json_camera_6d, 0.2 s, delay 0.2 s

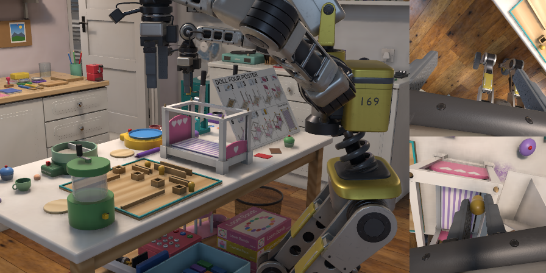R -60 -173 1871, 0 96 27, 30 -26 92, 20. L -102 -128 1113, 0 96 27, 11 -27 96, 110. Base. Camera 580, 0 -96 -27
{"right": {"position": [-0.060, -0.173, 1.871], "rotation": [-0.954, -0.082, 0.287, 0.299, -0.257, 0.919], "gripper": 0.020}, "left": {"position": [-0.102, -0.128, 1.113], "rotation": [-0.993, -0.034, 0.109, 0.114, -0.271, 0.956], "gripper": 0.110}, "base": [0.000, 0.000, 0.000]}

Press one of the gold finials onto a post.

{"right": {"position": [-0.049, -0.172, 1.902], "rotation": [-0.954, -0.084, 0.288, 0.300, -0.260, 0.918], "gripper": 0.000}, "left": {"position": [-0.103, -0.128, 1.112], "rotation": [-0.993, -0.034, 0.109, 0.114, -0.271, 0.956], "gripper": 0.110}, "base": [0.000, 0.000, 0.000]}
